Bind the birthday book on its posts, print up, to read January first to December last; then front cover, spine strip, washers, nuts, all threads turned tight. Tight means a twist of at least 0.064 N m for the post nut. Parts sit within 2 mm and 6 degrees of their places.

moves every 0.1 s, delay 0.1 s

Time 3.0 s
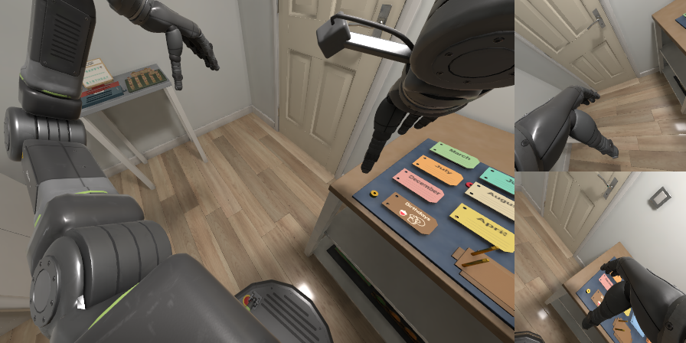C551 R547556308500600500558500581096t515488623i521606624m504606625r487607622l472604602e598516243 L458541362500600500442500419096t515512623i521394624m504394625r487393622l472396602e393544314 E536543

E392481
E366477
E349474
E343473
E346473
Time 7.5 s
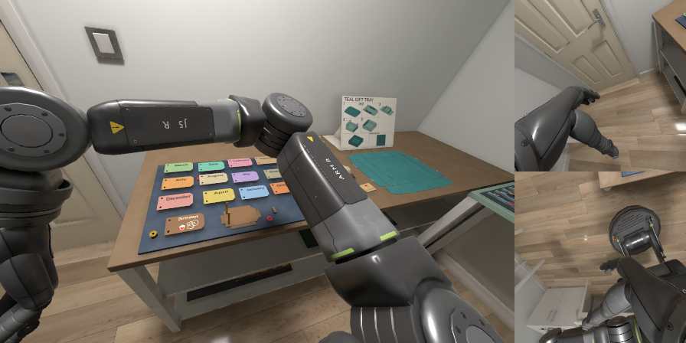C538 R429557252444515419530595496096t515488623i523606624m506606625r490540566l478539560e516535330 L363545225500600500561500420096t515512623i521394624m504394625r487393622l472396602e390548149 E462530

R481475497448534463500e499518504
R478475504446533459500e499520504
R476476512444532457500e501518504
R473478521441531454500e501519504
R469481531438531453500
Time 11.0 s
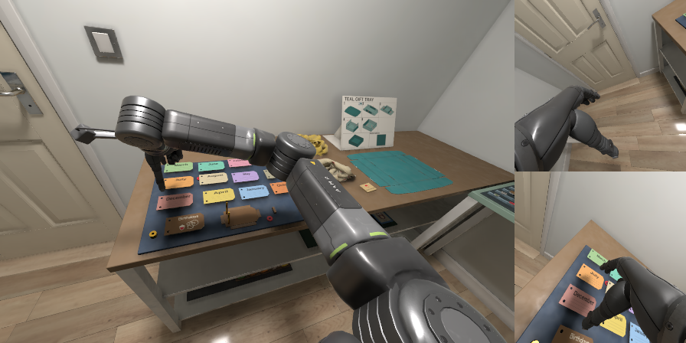C538 R443583347500600501472499596096t515488623i523606624m506606625r490540566l478539560e527554337 L363545225500600500561500420096t515512623i521394624m504394625r487393622l472396602e390548148 E462530

hold
hold
hold
R502498500
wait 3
R502503499t500503501i500494501m500497500
R502510499t500509501i500488501m500491500
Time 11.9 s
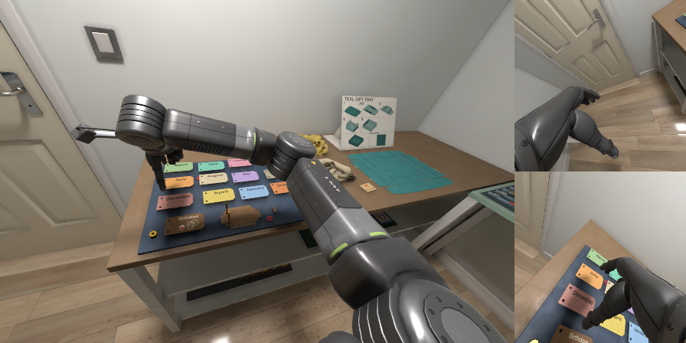C538 R443583347500600501472499596096t515488623i523605624m506606625r490540566l478539560e527553337 L363545225500600500561500420096t515512623i521394624m504394625r487393622l472396602e390548148 E462530

R502521499t500512501i501486501m500488500
R502529499t500512500i501490500m500488500
R502533498t500504500i500496500m500495500
R502533498t500505500i500498500m500495500
R502525498t500505500i500498500m500498500l500500499
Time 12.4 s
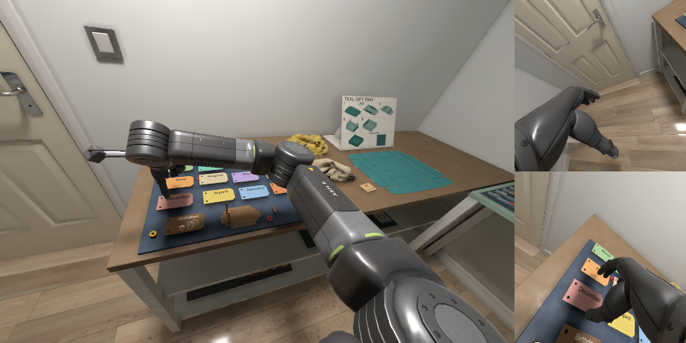C538 R444597347500600501472499596074t515501624i524590625m506592625r490540566l478539560e528561337 L363545225500600500561500420096t515512623i521394624m504394625r487393622l472396602e390548148 E462530

R502517498t500512500i500495500m500495500r500500498l500500498
R502507499t500502500i500499500m500499500r501500500l501500500
Rt500498500i500501500m501499500
Rr500500501
hold
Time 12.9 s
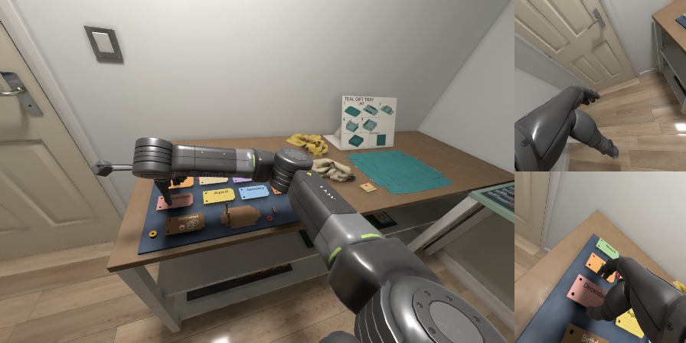C538 R444601346500600501472499596067t515506624i524588626m506589625r491540566l479539560e529564337 L363545225500600500560500420096t515512623i521394624m504394625r487393622l472396602e390548148 E462530

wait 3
R501504500
R500509500501499501500
R500515500
R501516500
R502517500
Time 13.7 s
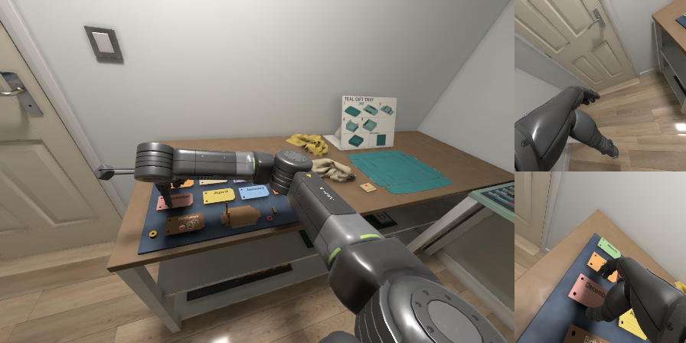C538 R444604346499600502471498596069t515505624i524588625m507589625r490540566l479539560e529566337 L363545225500600500561500420096t515512623i521394624m504394625r487393622l472396602e390548148 E462530

R501515500
R501512499
R501507499
hold
hold
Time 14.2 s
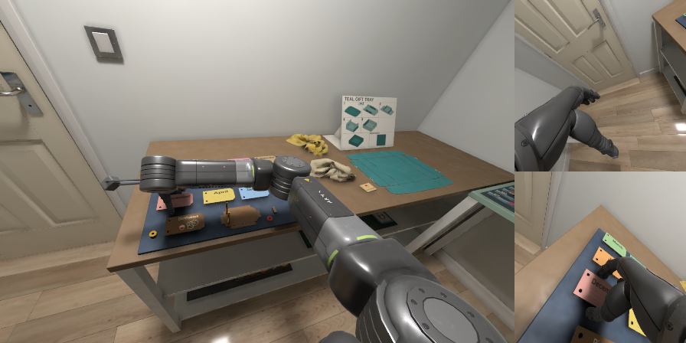C538 R444611346499600502471498596069t515505624i524588625m507589625r490540566l479539560e530569336 L363545225500600500561500420096t515512623i521394624m504394625r487393622l472396602e390548148 E462530

R501500500
R501498500
hold
R501498500500500500500
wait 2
Rt500503500i500498500m500497500
Rt500509500i500492500m500492500
Rt500513500i500488500m500488500
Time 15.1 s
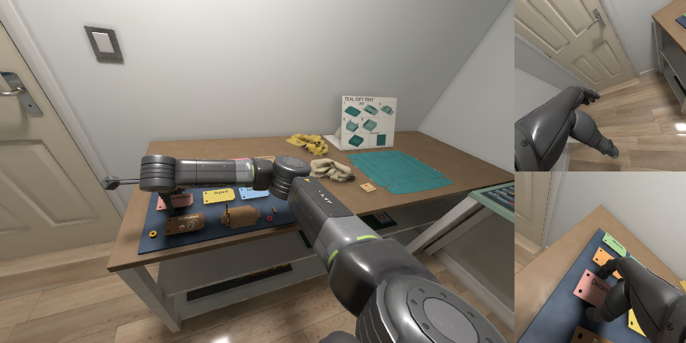C538 R444611346499600501471498596068t515505624i524588625m507589625r490540566l479539560e530569336 L363545225500600500560500420096t515512623i521394624m504394625r487393622l472396602e390548148 E462530

Rt500512500i500489500m500488500
Rt500503500i499500500m500499500
Rt501511499i499498500m499498499r500500497l500500498
Rt501518498i499495499m499495498
Ri500493499r500500497l501500497
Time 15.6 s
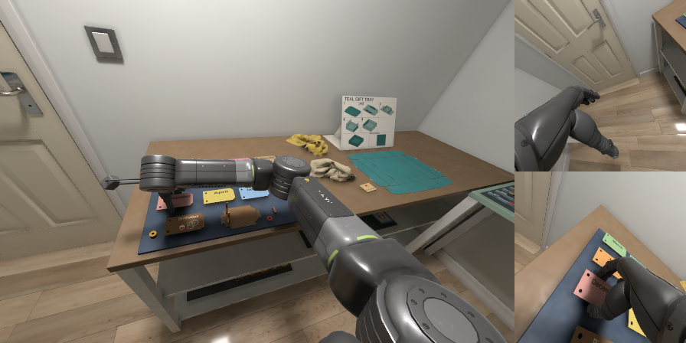C538 R444611346499600501471498596055t515512625i523582626m507581626r490540566l479539559e530569336 L363545225500600500561500420096t515512623i521394624m504394625r487393622l472396602e390548148 E462530

R502498500t501518498i500490499m500490498r500500497l501500497
R502492499r500500497
R503485499r500500497l500500498e499490501
R507475499r500500497l500500498e503485502
R515470498e510484504
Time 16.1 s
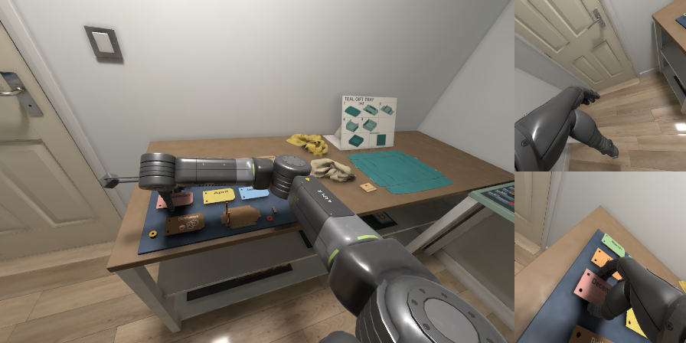C538 R444608346499600502471498596053t515513625i524581625m506581625r490540560l479540555e530566337 L362545225500600500561500420096t515512623i521394624m504394625r487393622l472396602e390548148 E462530

R531472496t501518497r500501497l500501498e524488506
R546478494
R556483493
R558487492r499501499l500501498
R558491491
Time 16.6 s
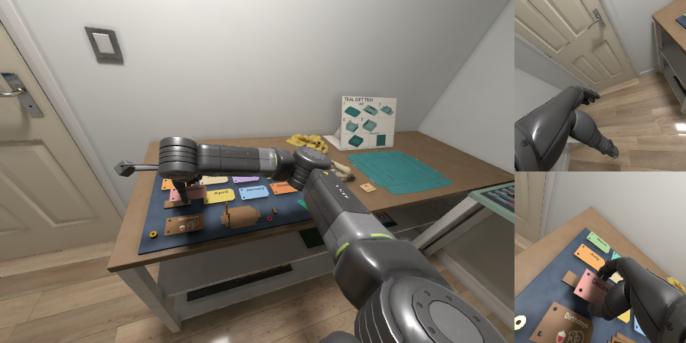C538 R459598344499600502471498596053t515513624i524581625m506581625r490540557l479540553e543563339 L362545225500600500561500420096t515512623i521394624m504394625r487393622l472396602e390548148 E462530

R558494491
R559497491r500502499e557495492
R559499492
R556500492
R550502493
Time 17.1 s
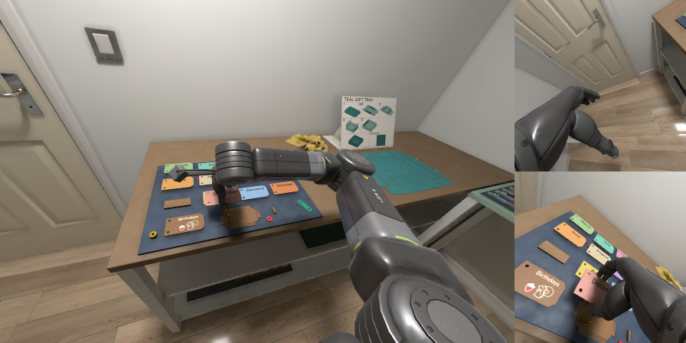C538 R486595340499600502471498596053t515513624i524581625m506581625r490542556l478541551e569562337 L362545225500600500561500420096t515512623i521394624m504394625r487393622l472396602e389548148 E462530

R537504495
R525506497
R512504498
hold
hold
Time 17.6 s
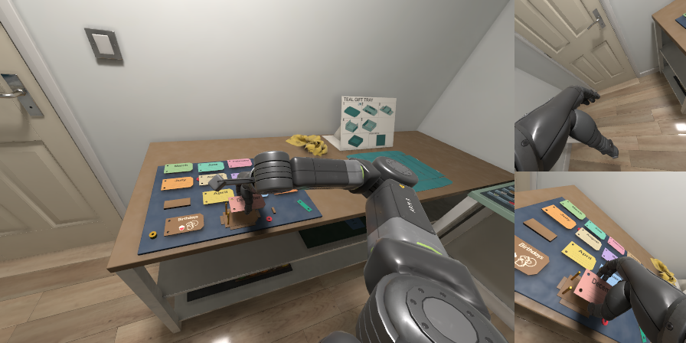C538 R502597338499600502471498596053t515513624i524581625m506581625r490543556l478541551e587561330 L362545225500600500561500420096t515512623i521394624m504394625r487393622l472396602e389548148 E462530

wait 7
R501500500
hold
hold
hold
R496499498
R492499497
R489500496500499500500
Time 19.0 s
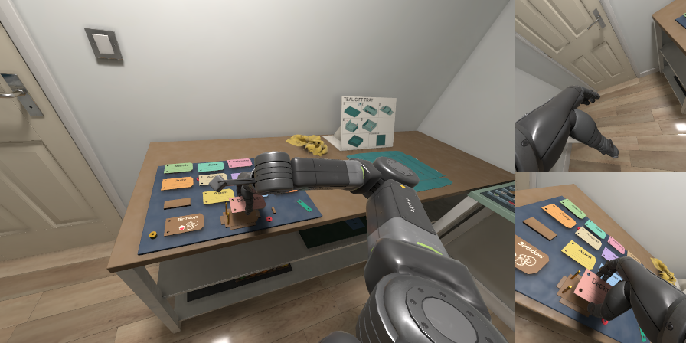C538 R502597338499600501471498596053t515513624i524581625m506581625r490543556l478541551e586561330 L362545225500600500561500420096t515512623i521394624m504394625r487393622l472396602e389548148 E462530

R490502497
R494503498
R498504499
R501504499
R501503499
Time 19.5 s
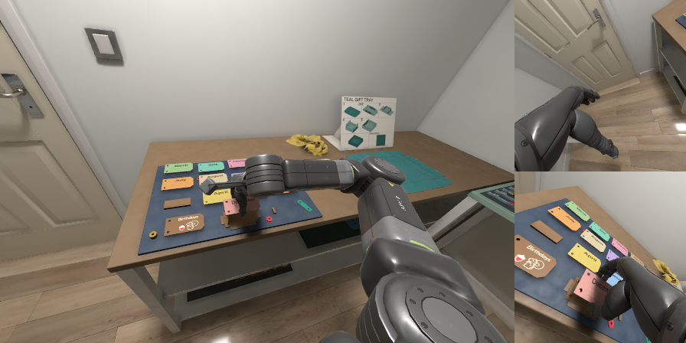C538 R498599337499600501470498595053t515513624i524581625m506581625r490543556l478541551e582562332 L362545225500600500561500420096t515512623i521394624m504394625r487393622l472396602e389548148 E462530

R501502500
hold
hold
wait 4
R501501500
R501503500
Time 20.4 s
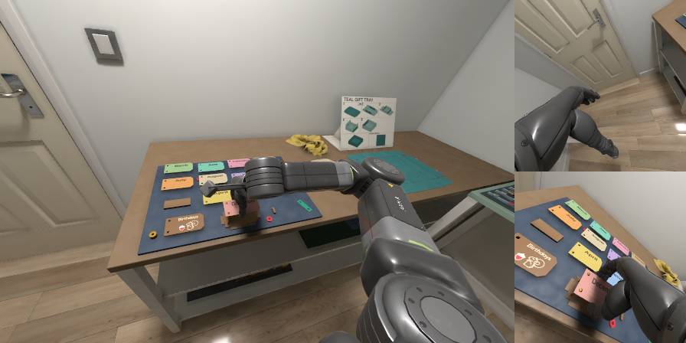C538 R498600336499600501470498595053t515513624i524581625m506581625r490543556l478541551e582563332 L362545225500600500561500420096t515512623i521394624m504394625r487393622l472396602e389548148 E462530

R501504500
R501504499500500501500
hold
R501501500
hold
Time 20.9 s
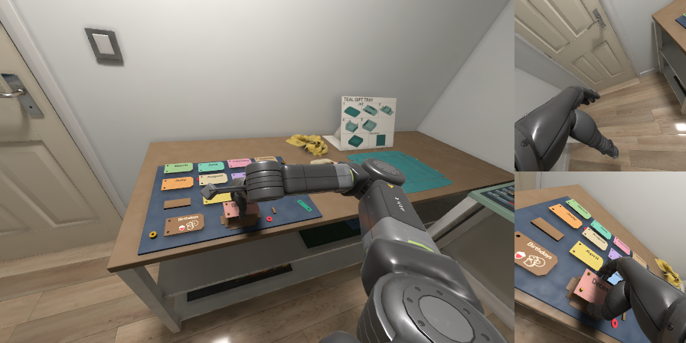C538 R498602336498600501470498595053t515513624i524581625m506581625r490543556l478541551e582563332 L362545225500600500561500420096t515512623i521394624m504394625r487393622l472396602e389548148 E462530

hold
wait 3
R500503500
R500506500
R500510499500500499500
R501511499
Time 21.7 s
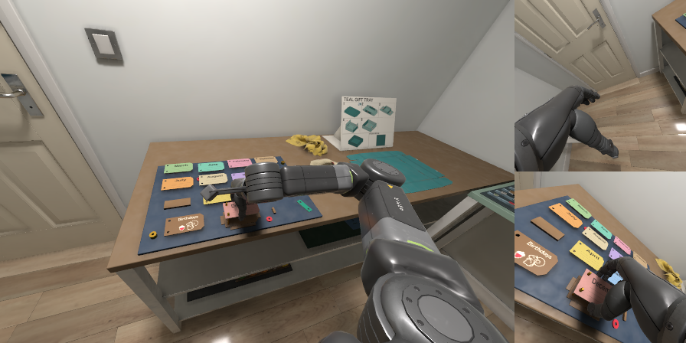C538 R498603337499600502470498595053t515513624i524581625m506581625r490543556l478541551e582564332 L362545225500600500561500420096t515512623i521394624m504394625r487393622l472396602e389548148 E462530

R501513499
R501513500
R501511500501500499500
R501508500e499500501
R500504500
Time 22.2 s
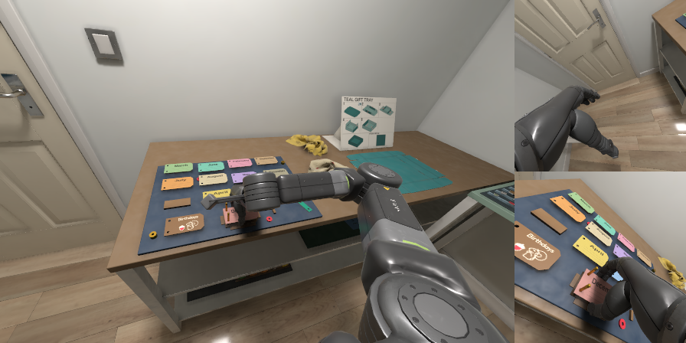C538 R498609336500600502470498595053t515513624i524581625m506581625r490543556l478541551e582567332 L362545225500600500561500420096t515512623i521394624m504394625r487393622l472396602e389548148 E462530

hold
R501500500
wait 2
Rt500509499i499495499m500495499
Rt501500500i500499500m500499500
Rt500499500i500501500m500501500
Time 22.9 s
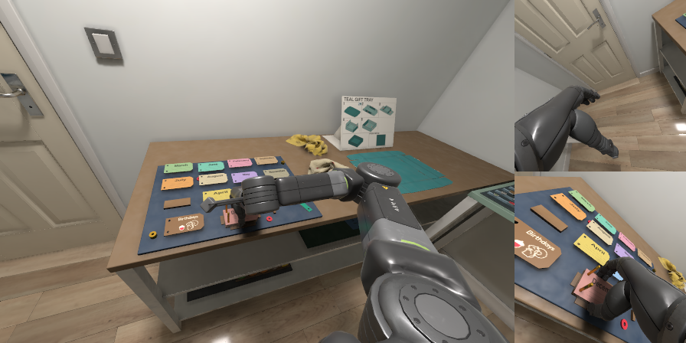C538 R498610336500600502470498595053t515513624i524581625m506581625r490543556l478541551e582566332 L362545225500600500561500420096t515512623i521394624m504394625r487393622l472396602e389548148 E462530

Rt500499500i500502500m500502500
Rt500499500i500503500m500503500
Rt500498500i500503500m500503500
Rt500494500i500506500m500506500r500500503l500500502
Rr500499504l500499503
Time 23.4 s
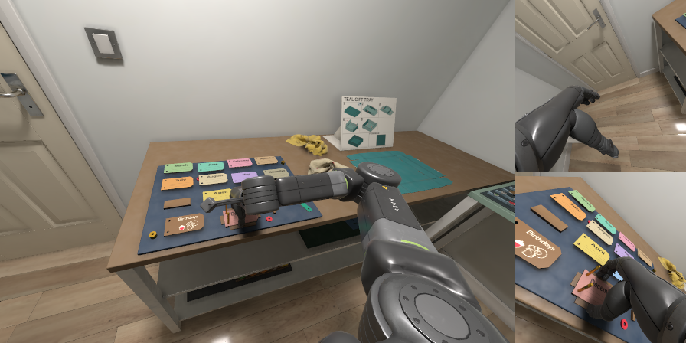C538 R498610336500600502470498595059t515510624i524584625m507584625r490543556l478541551e582566332 L362545225500600500561500420096t515512623i521394624m504394625r487393622l472396602e389548148 E462530

Ri500503500r500498507l501498506
hold
R501495500r500500503l500500503
R501489500r500500502l500500502
R501477500r500500502l500500502
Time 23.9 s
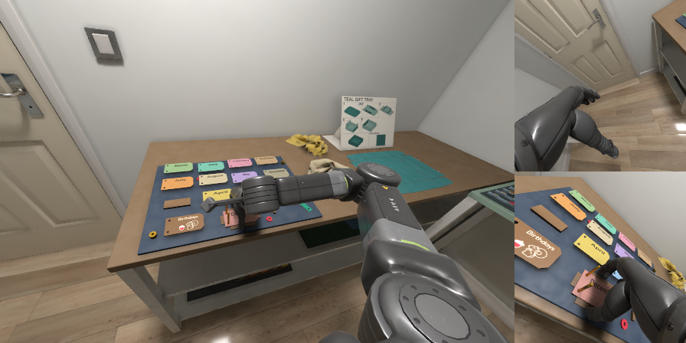C538 R498610336500600502470498595069t515505624i524589625m507589625r490541563l479539557e582566332 L362545225500600500561500420096t515512623i521394624m504394625r487393622l472396602e389548148 E462530

R500465500
R505462508r500500502
R514470523r500499501
R524482538l500500501
R529492547
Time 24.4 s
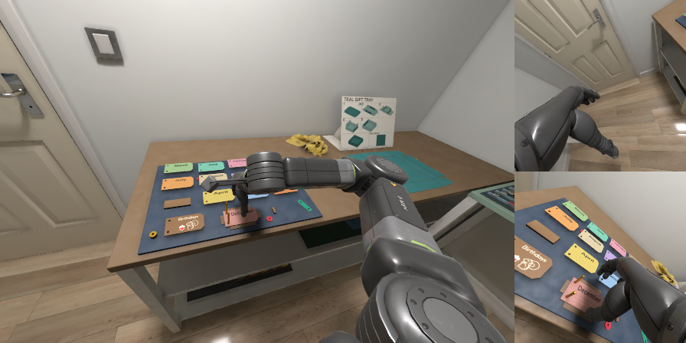C538 R500596340501600502470498595069t515505624i524589625m507589625r490541566l478539559e584561332 L362545225500600500561500420096t515512623i521394624m504394625r487393622l472396602e390548149 E462530

R531499550499500501500
R531503551
R530505550500501501500
R530507550
R530509550
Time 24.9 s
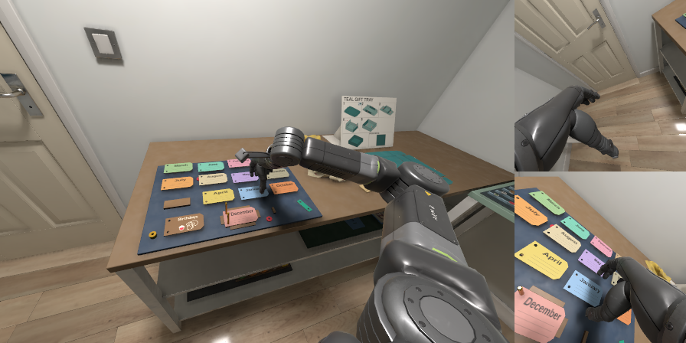C538 R513596363500600501470499595069t515505624i524589625m507589625r490540566l478539560e598559323 L362545225500600500561500420096t515512623i521394624m504394625r487393622l472396602e389548148 E462530

R529510550
R528510548
R527509545
R523507537
R516505527e499498501
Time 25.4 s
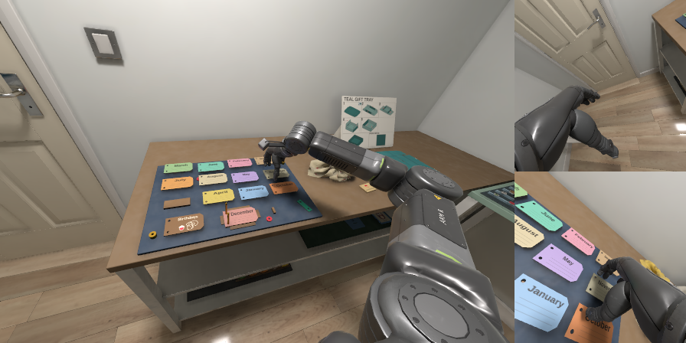C538 R527601386500600501471499596069t515505624i524589625m507589625r490540566l478539560e601559320 L362545225500600500561500420096t515512623i521394624m504394625r487393622l472396602e389548148 E462530

R509502515
R504500506
hold
hold
hold
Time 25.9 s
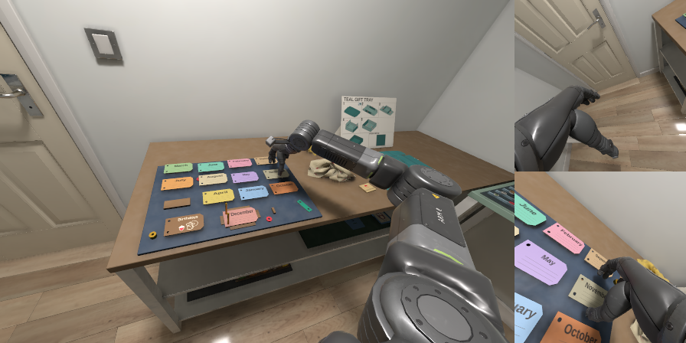C538 R531602394500600502471498596069t515505624i524589625m507589625r490540566l478539560e601559321 L362545225500600500561500420096t515512623i521394624m504394625r487393622l472396602e389548148 E462530

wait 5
R499499499
hold
hold
hold
R501504501
R501509502
